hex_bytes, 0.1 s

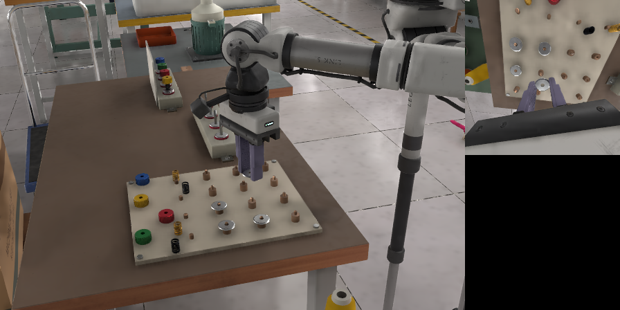R 11 451 816, 0 100 0, -56 0 83, 26. Base. Camera 527, -2 46 89, 100 4 0

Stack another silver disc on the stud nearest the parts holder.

7A68FC7AB7FA807855D02800800800
